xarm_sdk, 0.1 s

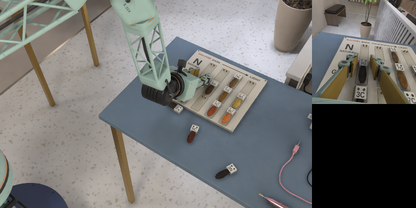R 471 826 40, 0 84 -54, 100 0 0, 40. Camera 914 -45 1082, -38 49 -78, 81 58 -3
arm.set_servo_cartesian([470.8, 825.7, 39.8, 179.6, -57.2, 90.2])
arm.set_gripper_position(192)

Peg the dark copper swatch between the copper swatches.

arm.set_servo_cartesian([470.7, 825.7, 41.8, 179.6, -57.2, 90.2])
